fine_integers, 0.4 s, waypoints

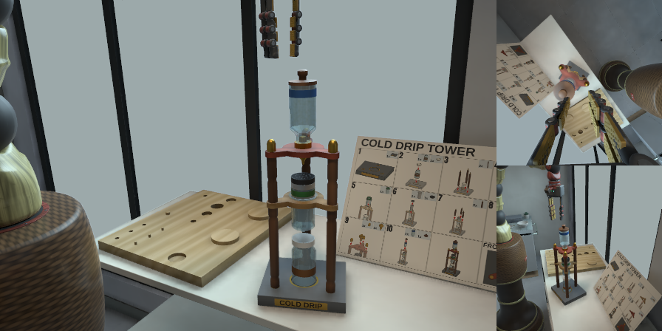R 539 -310 1379, 1 0 -100, -94 33 -1, 40. Base. Camera -122 -916 1403, 64 71 -29, 73 -68 -4
53853,-30996,137904,-18125,25607,-58,4007,0,0,0

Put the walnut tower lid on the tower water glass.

48784,-28032,140759,-18141,25628,18,9131,23,-3,0
